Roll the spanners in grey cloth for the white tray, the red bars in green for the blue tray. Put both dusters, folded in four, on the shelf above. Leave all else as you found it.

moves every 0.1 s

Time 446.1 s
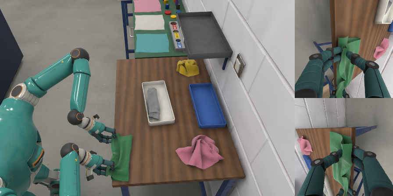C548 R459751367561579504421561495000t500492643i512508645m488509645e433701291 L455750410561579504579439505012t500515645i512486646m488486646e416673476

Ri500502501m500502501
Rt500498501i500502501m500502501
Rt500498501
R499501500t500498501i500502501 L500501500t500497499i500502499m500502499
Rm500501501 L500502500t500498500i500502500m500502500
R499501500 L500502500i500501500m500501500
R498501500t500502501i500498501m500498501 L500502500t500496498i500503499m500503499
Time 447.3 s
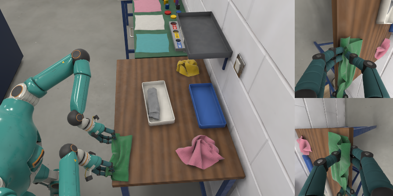C548 R458752367561579504421562495000t500493646i512506647m488506647e433702291 L455752410561579504579439505002t500510645i512491647m488491647e417674476

Rt500501499i500494499m500494499 Lt500496500i500505500m500505500
R500501500t500506497i500496498m500495498 Lt500495500i500506500m500506500
Rt500510496i500493497m500492497 Lt500495500
Rt500512495i500493497m500492496 Lt500494499i500506499m500506499
Lt500494498i500506498m500506498
Lt500490495i500509496m500509496
Lt500488494i500510495m500510495
hold
Lt500489495
hold
Lm500510496
R501500500
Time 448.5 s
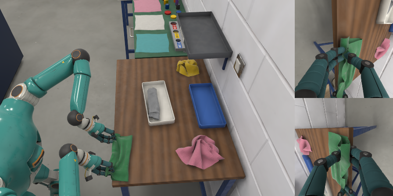C548 R457752367561579504421562495000t500493646i512504647m488505648e433702291 L455752410561579504579439505000t500507647i512495648m488495648e417674476

R502497500500500502500 L502496500500500502500
R504492500500500504500 L504491501500500504500
R506489500500500504500 L505488501500500505500
R506488500499500505500 L505488502500500505500e493490503
R507488499499500506500 L506487501499500505500e493490503
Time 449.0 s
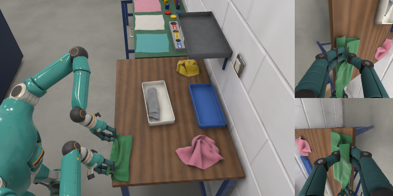C548 R459749367557582504418557495000t500493646i512504647m488505648e433699290 L456748410557582504582443505000t500507647i512495648m488495648e414671477

R508487499500500506500 L507487501499500506500
R510487499500500506500 L510487502500500507500
R512487499500500507500 L512487503500500508500
R513488499499500507500 L513486503499500508500
R514488499499500508500 L513487503499500507500
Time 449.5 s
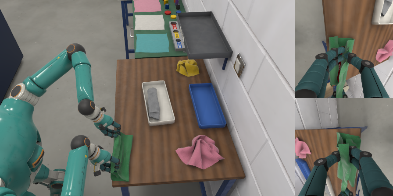C548 R465741366545589503411545494000t500493646i512504647m488505648e432695290 L462740412544590503589455506000t500507647i512495648m488495648e412668478

R514489499499500508500 L514488503500500507500
R515490499500500507500 L515489502500500508500
R517492499500500507500 L516491502500500508500
R518493499499500507500 L516493503500500507500
R518493499499500507500 L517493503499500507500
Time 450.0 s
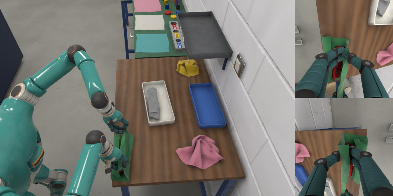C548 R473736365531595502405531494000t500493646i512503647m488505648e433693294 L469735413531595502595468506000t500507647i512495648m488495648e414669476

R517493499499500507500 L517493504499500507500
R517494499499500506500 L517494503500500506500
R514496499500500505500 L514495502500500506500
R509498499500500503500 L509497502
R503499500 L503499501
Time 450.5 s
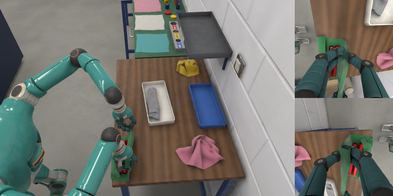C548 R480734365521598502402521493000t500493646i512503647m488505648e435692299 L477732414521598501598479506000t500507647i512495648m488495648e417671472

hold
hold
hold
hold
R504502500500501499500 L506502501500500499500e501499497
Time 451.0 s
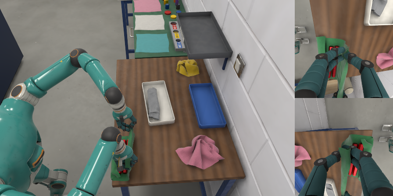C548 R480734365521598502403521493000t500493646i512503647m488505648e435692299 L477732415521598501598479506000t500507647i512495648m488495648e417671472

R508504500500500497500 L512504501500500497500e502500496
R512506500500500496500 L516506501500500495500
R513506501501500495500 L518507501501500495500
R514507501501500494500e500502499 L520508501501500495500
R514508500500500494500e500500500 L520508501500500494500
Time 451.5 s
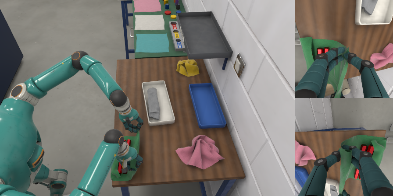C548 R487737365530595502405530494000t500493646i512503647m488505648e435694299 L487736415529596502595471506000t500507647i512495648m488495648e419672469

R513509500500500494500 L519508502500500494500
R511510501501500495500 L516510502500500494500
R510511501501500495500 L514512501500500495500
R510511500500500495500 L512513501501500495500
R509512500500500495500 L511514501501500495500
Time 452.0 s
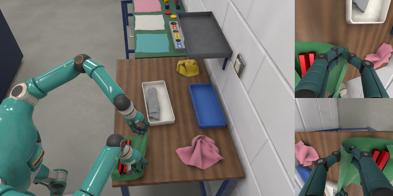C548 R493743365539592502408539494000t500493646i512504647m488505648e436696299 L495742416538592503592461506000t500507647i512495648m488495648e421676468

R508512500501500495500 L510514501500500495500
R508512501501500496500 L510513501500500496500
R508512500500500496500 L510513501500500496500
R508512500500500496500 L510513501500500496500
R508511500500500496500 L509513500500500496500
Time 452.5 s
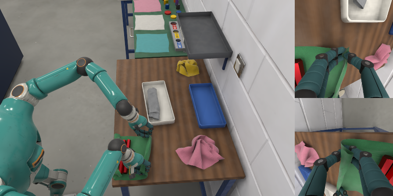C548 R497749366545589503411545494000t500493646i512504647m488505648e436700298 L500748416545589503589455506000t500507647i512495648m488495648e423680467

R509509500501500497500 L508511501500500497500
R509507500500500498500 L507508501500500497500
R510505501500500498500 L506506501
R510505501500500498500 L506505501501500498500
R509504500500500498500 L506504500
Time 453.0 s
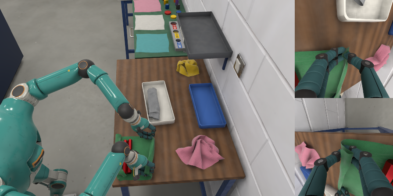C548 R502752366549587503413549494000t500493646i512504647m488506648e436703300 L504752416549587503587451505000t500507647i512495648m488495648e424683466

R509503500 L505504500500500499500
R508502500 L505503501
R508502501 L506502501
R508501500 L506501500
R508500500 L506501500
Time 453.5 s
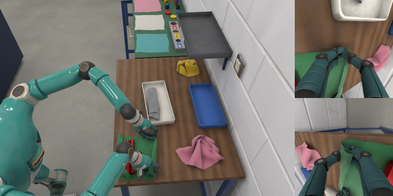C548 R507754366549587503413550494000t500493646i512504647m488506648e437704302 L507754416550587503587450505000t500507647i512495648m488495648e425685465

R508500501 L506500500
R508500501 L505501501
R508500500 L505501501
R507500500 L505501500
R505500500 L504500500
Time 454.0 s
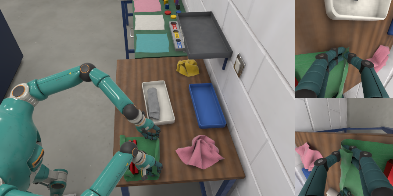C548 R511754366549587503413549494000t500493646i512504647m488506648e438704304 L510754417550587503587450505000t500507647i512495648m488495648e426686463

hold
hold
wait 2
R501500500 L504500501
R502500500 L508500501
R503500500 L510501501
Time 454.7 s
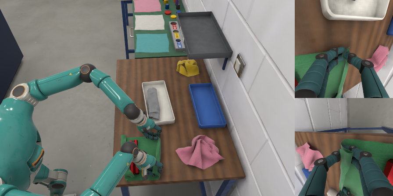C548 R512754366550587503413550494000t500493646i512504647m488506648e438704305 L512754417550587503587450505000t500507647i512495648m488495648e427687462

R503500500 L510500501
R503500500 L510499501
R502498500 L509497502
R499493500 L503492501500500501500
R496488499500500501500 L496485500500499502500
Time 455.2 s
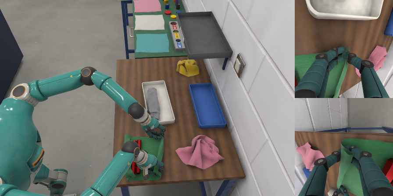C548 R512752367549587503413550494000t500493646i512504647m488505648e438704306 L516753417549587503587451505000t500507647i512495648m488495648e428688459

R493485498500500503500 L492480500500499502500
R492484499500500504500 L490478500500500503500
R491483499500500504500 L489478500500500504500e494483502
R491483499499500504500 L488478499500500505500e494484501
R490484498499500506500 L487479499500500506500
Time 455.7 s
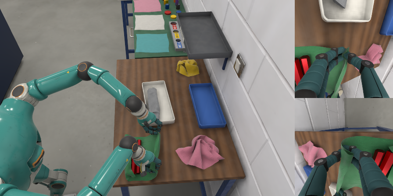C548 R508744366544590503410544494000t500493646i512504647m488505648e438699305 L510741417543590503590456506000t500507647i512495648m488495648e426681460

R489483499499500507500 L486479500499500507500
R489485498499501507500 L486481500499500507500
R489485498499501507500e499488503 L486481499500500507500
R487486498500500507500e500488503 L484483499500500507500
R486488498500500507500 L482485499500500507500
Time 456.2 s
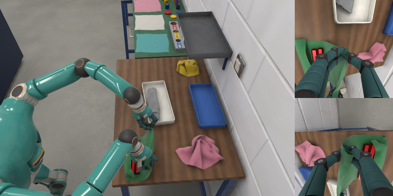C548 R501736366532595502405532494000t500493646i512504647m488505648e437694307 L502731416532595502595468506000t500507647i512495648m488495648e424676460

R485491498499500507500 L481488500500500507500
R484493498499500508500 L480492500500500508500
R483493498499500508500 L480492500499500508500
R484494497499500507500 L480493500499500507500
R486495498499500506500 L482494500500500506500
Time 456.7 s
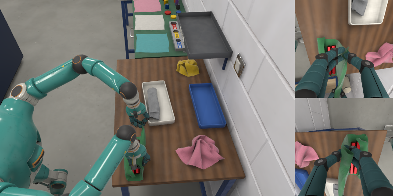C548 R492731365519598501402519493000t500493646i512503647m488505648e437691307 L491726416519598501598481506000t500507647i512495648m488495648e422672462

R489496498500501505500 L486495500500499505500
R494498498500501503500 L493497500500499503500
hold
R500500499
hold
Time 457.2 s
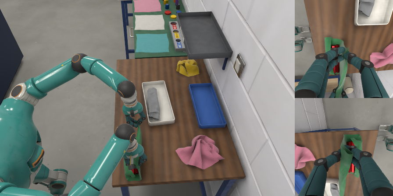C548 R489730365514599501401514494000t500493646i512503647m488505648e437691306 L487724415514599501599486507000t500507647i512495648m488495648e421671463

R499501500 L499501501
R496502500 L494502501
R493502499 L489502500
R489503499 L485503499
R486504499 L482504498
